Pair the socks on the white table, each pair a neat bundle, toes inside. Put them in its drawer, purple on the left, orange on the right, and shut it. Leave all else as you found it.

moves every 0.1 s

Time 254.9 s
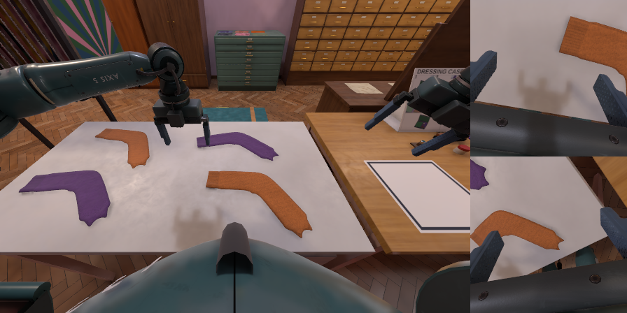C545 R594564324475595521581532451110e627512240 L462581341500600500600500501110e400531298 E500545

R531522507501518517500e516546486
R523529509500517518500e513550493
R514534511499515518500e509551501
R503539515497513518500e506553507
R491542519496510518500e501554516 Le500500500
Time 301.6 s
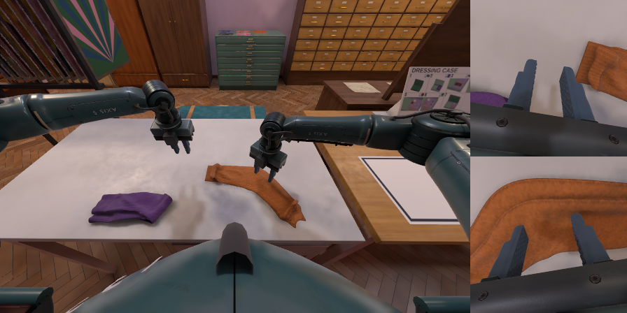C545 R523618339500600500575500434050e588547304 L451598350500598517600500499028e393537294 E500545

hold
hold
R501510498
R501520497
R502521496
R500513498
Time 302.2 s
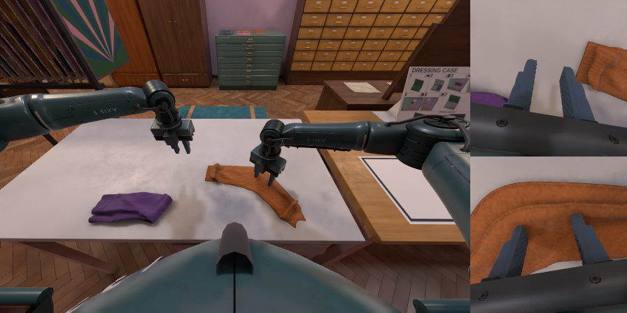C545 R524624338500600500575500434050e588550303 L451598350500598517600500499028e393537294 E500545

R500506499
hold
hold
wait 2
R500503499499500500490
R499503498499500500490
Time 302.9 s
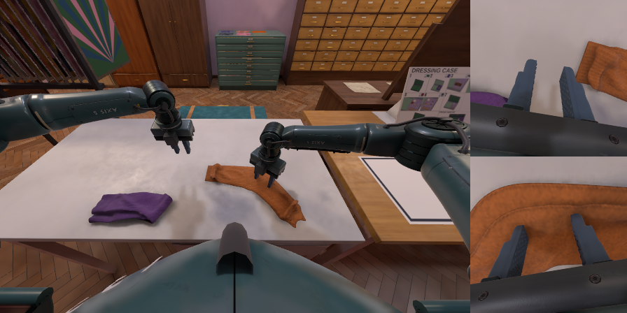C545 R524625338500600501575500434046e588551303 L451598350500598517600500499028e393537294 E500545

R499503498500500500490
R500503499500500500490
R501503499499500500490
R501503500499500500490
R500503500500500500490
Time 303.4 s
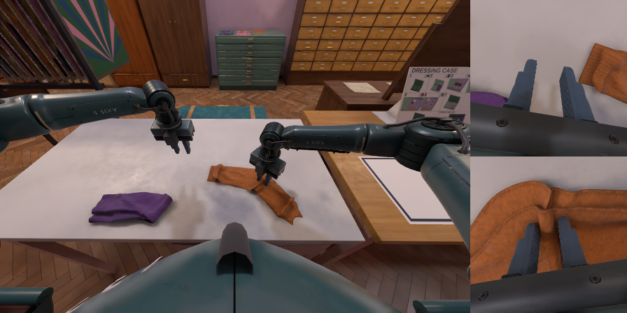C545 R524625337500600500575500434021e588551303 L451598350500598517600500499028e393537294 E500545

R500503499500500500490
R501503499500500499492
R501503499499500499494
hold
R500501500
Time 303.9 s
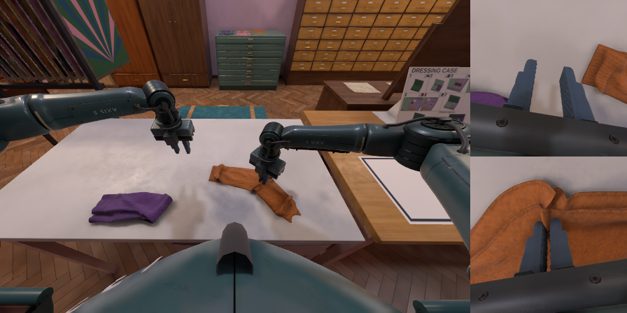C545 R524625337500600500575500434006e588551304 L451598350500598517600500499028e393537294 E500545

R500489500500500500500
R500474500
R498460500500499500490
R496454500500497500500
R491450499500493500500e497474502 Le500501500
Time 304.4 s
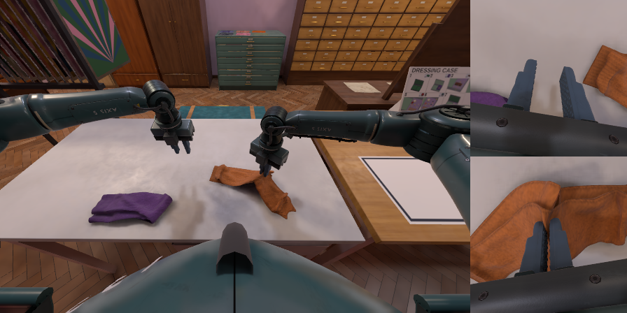C545 R523611337500600501576500435005e589544303 L451598350500598517600500499028e393537294 E500545

R486448498499490500500e492472503
R481447497499488501500 Le499497499
R480447497500486501500
R480447497500486500500
R480448497499486500500
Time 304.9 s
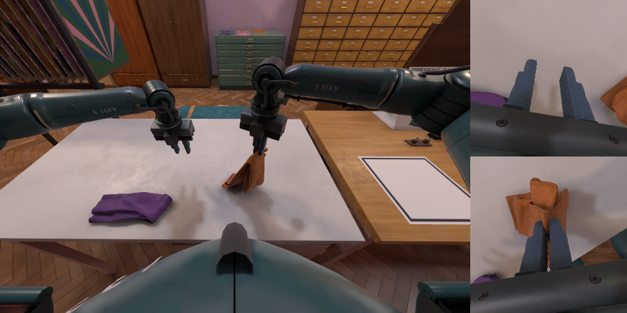C545 R514583336500600500588500453005e583530305 L451598350500598517600500499028e393537294 E500545

R479448497499486500500
R481451497500486500500
R488469498500491500500
R495489499
hold
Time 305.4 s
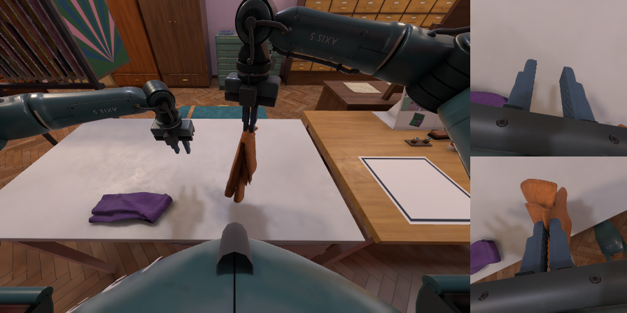C545 R506564334500600499595500470005e575521306 L451598350500598517600500499028e393537294 E500545

hold
hold
hold
R501501501
hold
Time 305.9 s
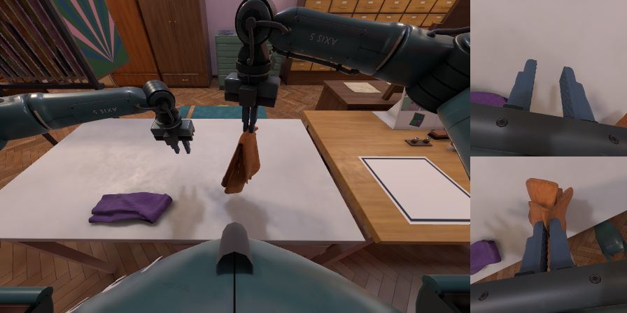C545 R506564334500600499595500470005e575521306 L451598350500598517600500499028e393537294 E500545

hold
hold
hold
R511516494
R522532489
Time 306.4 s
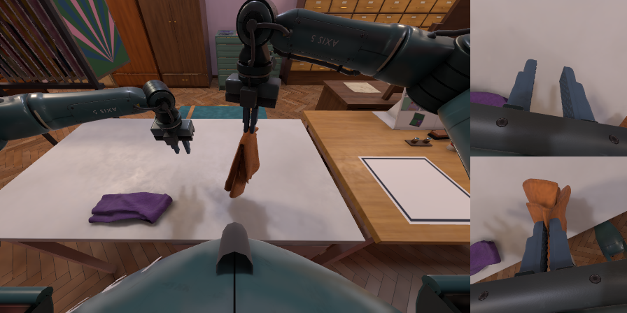C545 R508566334500600500595500470005e577523306 L451599350500598517600500499028e393537294 E500545

R529539486
R530537485501499500500
R532534483
R534531482
R536528482
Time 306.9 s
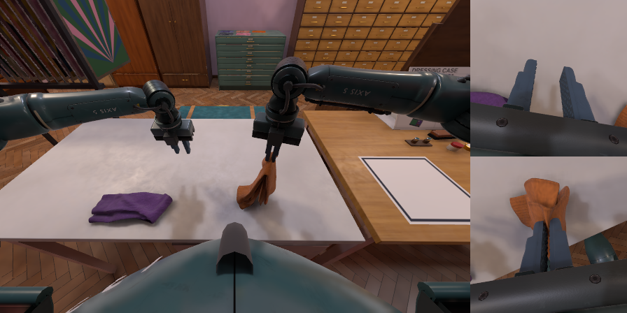C545 R524585326500600501596500470005e595533299 L451598350500598517600500499028e393537294 E500545

R537527482e534511477
R537528482e532509475
R535529483e530511474
R534531484
R532533484
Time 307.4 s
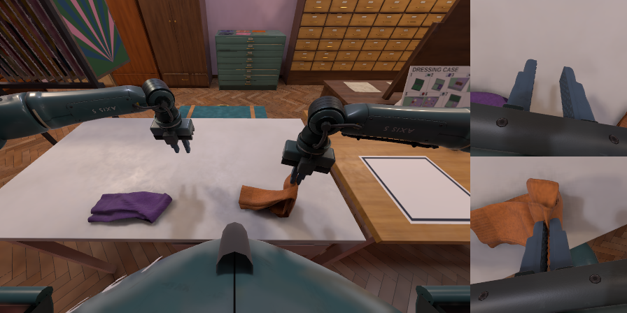C545 R543600317500600501596500470005e612538286 L451598350500598517600500499028e393536294 E500545

R530533485
R527532487
R523529489
R519526490
R517523492
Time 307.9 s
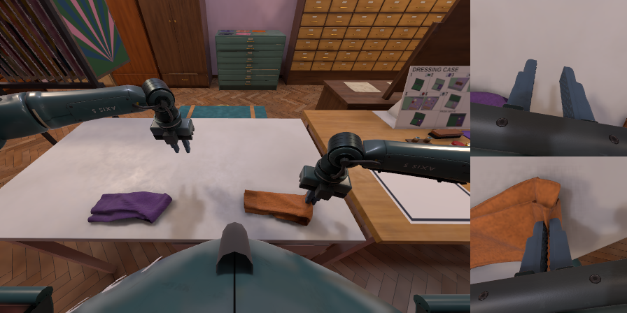C545 R556616310500600500596500470005e621545274 L451598350500598517600500499028e393536294 E500545

R515520493500500500515
R510512496
R505504498500500500526
hold
R501499499
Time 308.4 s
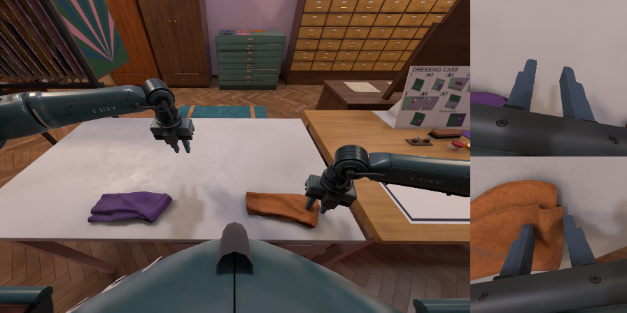C545 R561621308500600500596500470038e624547270 L451598350500598517600500499028e393536294 E500545

hold
hold
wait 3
R500499500
hold
hold
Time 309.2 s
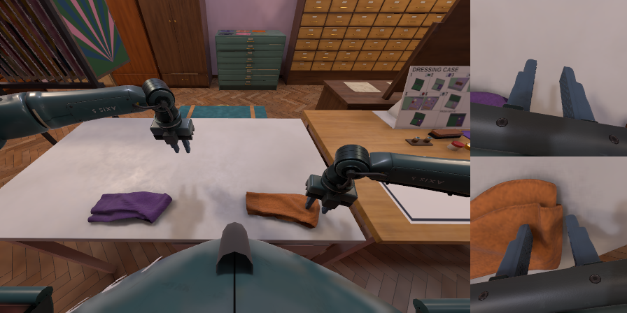C545 R561621308500600500596500470039e624546270 L451598350500598517600500499028e393536294 E500545

hold
R501484500
R502468500500497500494
R507461500500491500500
R513464500500485500492e508487486
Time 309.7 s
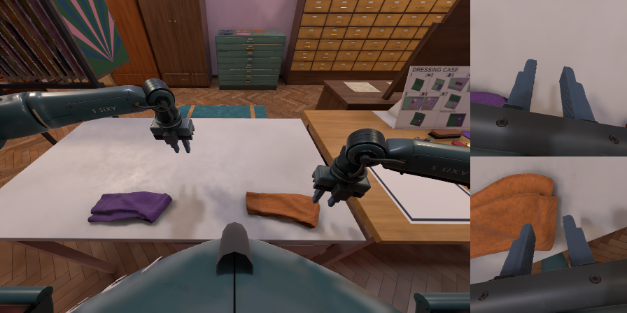C545 R564608308500600501598500479029e625543267 L451598350500598517600500499028e393536294 E500545

R516469500500482500500e506487483
R516474500500482500500
R510485500499489500500
R504495500499496500500
hold
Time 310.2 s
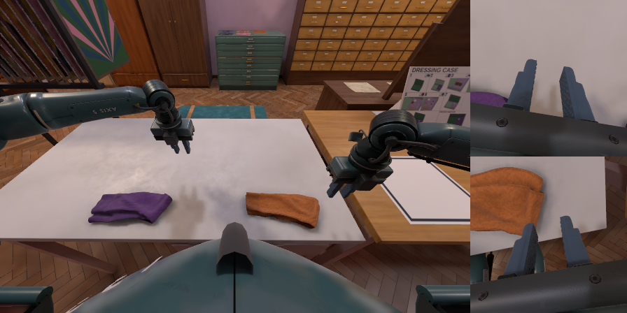C545 R569600308500600500600500499027e628540261 L451598350500598517600500499028e393537294 E500545

hold
R500500500
B494500500
B483501499
B470502499
B459503498
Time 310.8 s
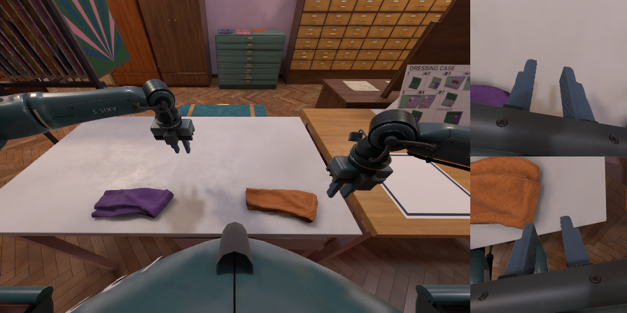C545 R569600308500600500600500499027e628540261 L451598350500599517600500499028e393537294 E500545

B450504498
B442504497
B436504497
B433505497
B433505497
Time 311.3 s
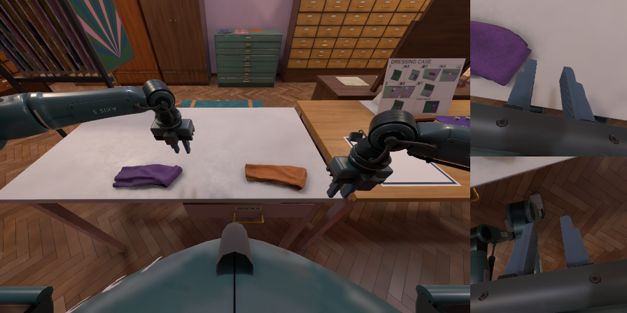C545 R569600308500600500600500499027e627540257 L451598350500598517600500499028e393537291 E500545

B435505497
B439504497
B445504497
B453503498
B463503499
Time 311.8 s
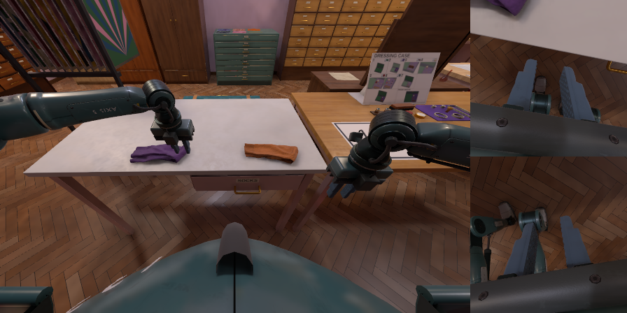C545 R569600308500600500600500499027e628540261 L451598350500598518600500499028e393537295 E500545

B475502499
B488501499
hold
hold
hold
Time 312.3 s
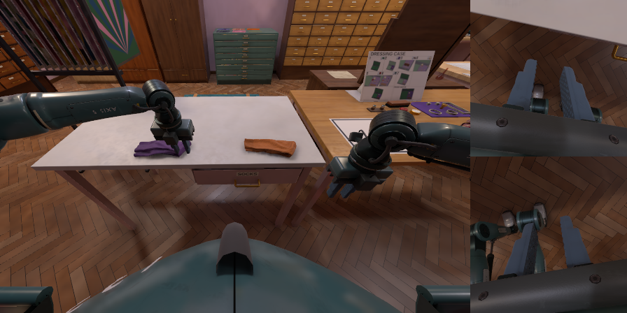C545 R569600308500600500600500499027e628540261 L451598350500598517600500499028e393537294 E500545

hold
hold
hold
R490507504500507503500
R480514508501514505500
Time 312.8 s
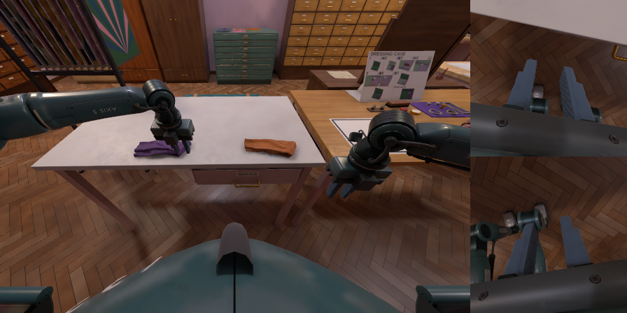C545 R567601309498600500600502495027e627540262 L451598350500598517600500499028e393537294 E500545

R475517511501518506500
R476516511501518507500
R476516511502518507500
R476516510503518507500
R476516511503518506500
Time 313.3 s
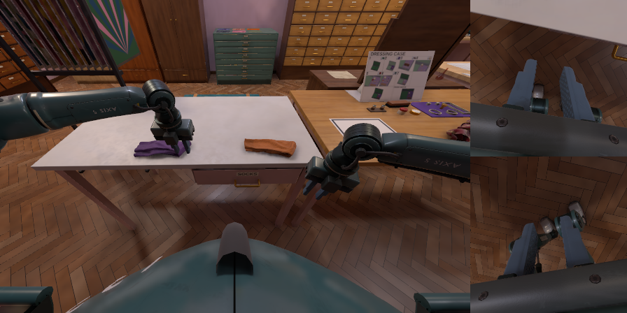C545 R554610314487599505592514464027e624544270 L451598350500598517600500499028e393537294 E500545

R476516511503518506500
R476516511504518506500
R476516511504518506500
R477516512504517506500
R477516512505517505500e487511516
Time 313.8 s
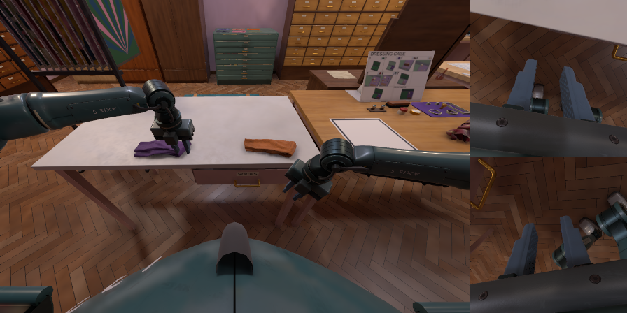C545 R542618320480597516574526438027e619549278 L451598350500598517600500499028e393537294 E500545

R477516512505518505500e485511517
R478516512505518505500
R478516512506518504500
R478516512506518503500
R478516512506518503500
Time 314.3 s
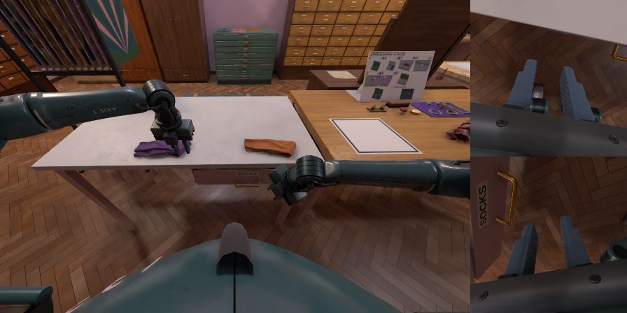C545 R530627326481593532548538421027e610557286 L451598350500598517600500499028e393537294 E500545

R479516512506518503500
R479515512507518503500
R479515512507518503500
R479516512507518502500
R480518513507517501500
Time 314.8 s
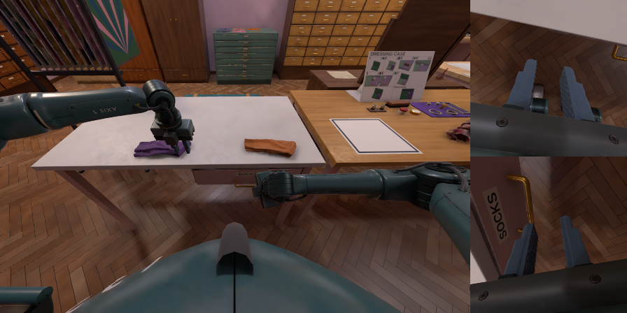C545 R518635333489587548519549415027e597570293 L451598350500598517600500499028e393537294 E500545

R481520517506516501500
R484523522506515500500
R490525527504509500500
R496525528
R500516519500501500500
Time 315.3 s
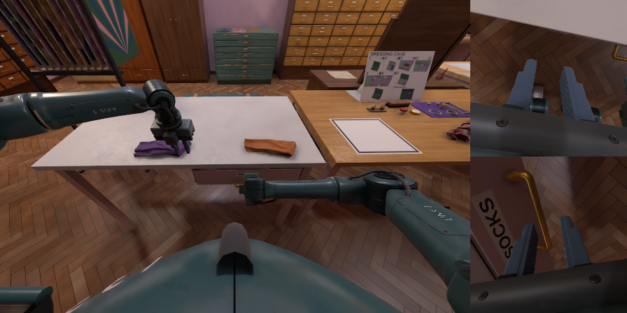C545 R512647345499583556502556417027e582580296 L451598350500598517600500499028e393537294 E500545

hold
hold
hold
R500506507
R500513513
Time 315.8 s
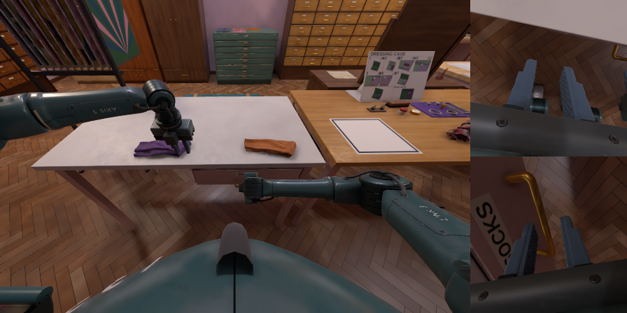C545 R512650348500583556501556417027e580580296 L451598350500598517600500499028e393537294 E500545

R500517515
R501516514500500500473
R500512510
R500507506
hold
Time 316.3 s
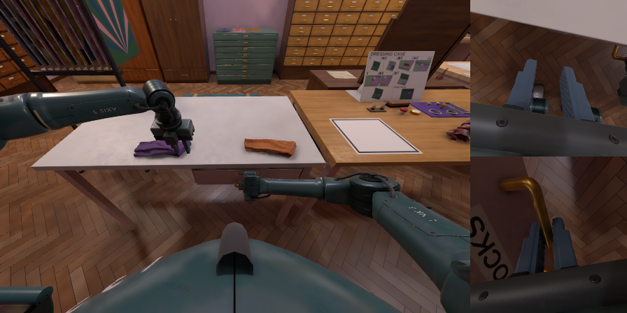C545 R512656354500583556501556417010e576582296 L451598350500598517600500499028e393537294 E500545

hold
R500502501500500501500
R500502499
R500502494
R500501486
R500501475498501500500
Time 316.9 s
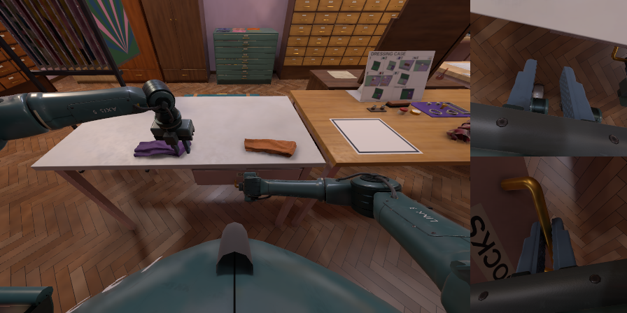C545 R512656352499583556502556418010e578583296 L451598350500598517600500499028e393537294 E500545

R500501468496501500500e509500497
R500501460492501501500
R500501453489500501500
R501501448487500501500
R501501447486501501500
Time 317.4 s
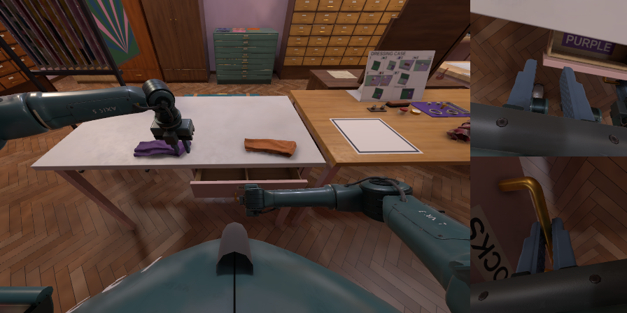C545 R512656333499589546503546411010e582583293 L451598350500598517600500499028e393537294 E500545

R501501447486501501500
R500501447486501501500
R500501446486501501500
R500501449486501501500
R500501466490501501500
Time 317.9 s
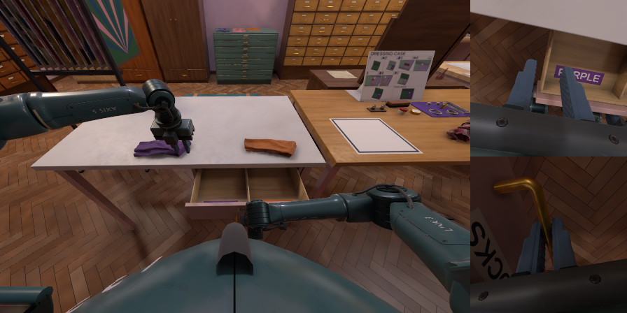C545 R513656308500597525503525403010e586585290 L451598350500598517600500499028e393537294 E500545

R500501484
hold
hold
R500500495498501500518
hold
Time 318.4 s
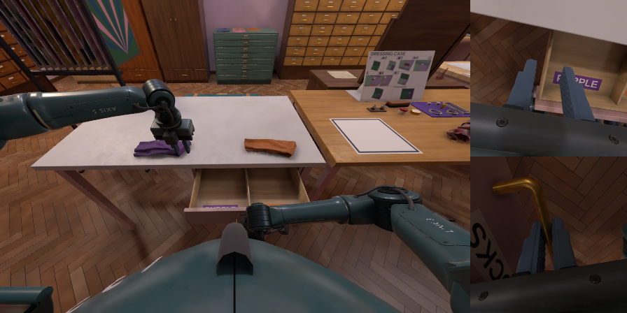C545 R513656305500598522503522402010e586585290 L451598350500598517600500499028e393537294 E500545

R500499496499501501500
R500498499
R500492499
R500483497500499500500
R500470495500496500500
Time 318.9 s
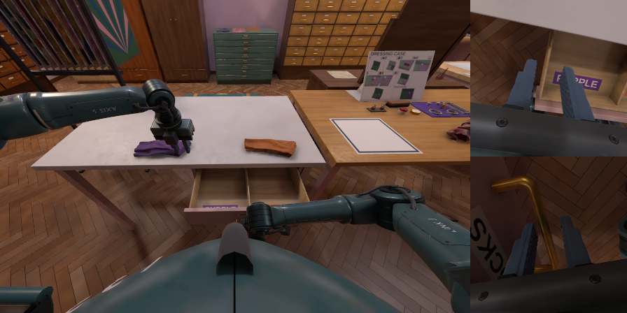C545 R513653303499598521502521402028e587585290 L451598350500598517600500499028e393537294 E500545

R500460493500493500500
R500453493500488500500
R501452496499485499500e507472513
R504460508498483498500
R507470520496483497500
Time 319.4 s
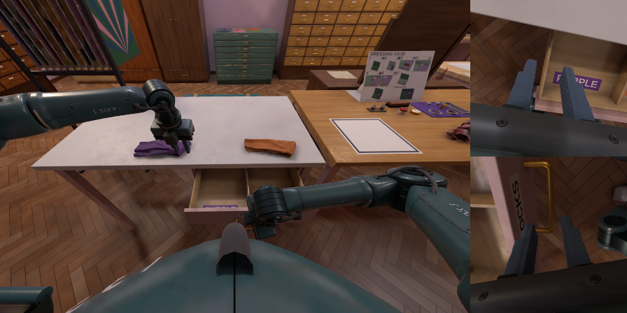C545 R513631302496598520524520405028e591573295 L451598350500598517600500499028e393537294 E500545

R510478529495483496500
R512480533495483496500
R512481534496482496500
R512482534497482496500
R512482535497483495500
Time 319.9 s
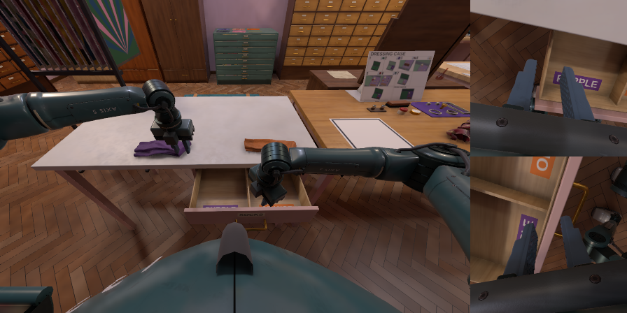C545 R519620318498599511554510416028e594560298 L451598350500598517600500499028e393537294 E500545

R513481535497483494500
R513482536498482494500
R513483537498482495506 L498500502500500500508
R514486541499482496500 L488502511500499500500
R514489544501482496514 L476504521500498500510
